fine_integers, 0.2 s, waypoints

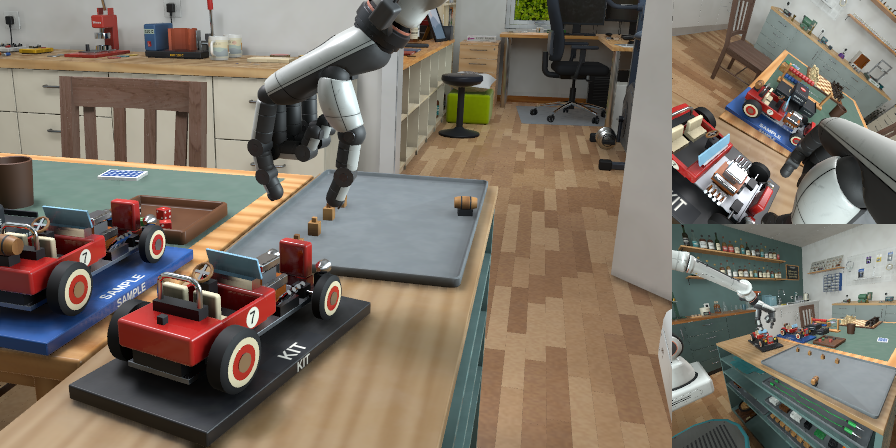R 610 25 915, 1 1 -100, 100 -6 1, 34, tips 22 28 176, 22 105 178, 9 62 106, -14 57 94, -30 55 85. Base. Camera 318 824 1137, 29 -91 -30, -95 -31 1
60997,2488,91500,-22806,-21563,-281,3405,2160,2813,17641,2176,10529,17793,887,6168,10553,-1398,5714,9430,-3031,5526,8508,0,0,0

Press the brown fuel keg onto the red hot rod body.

59550,-3405,91041,-22480,-22012,-124,3391,2164,2809,17637,2170,10520,17789,884,6148,10540,-1401,5714,9440,-2998,5531,8517,1,0,0
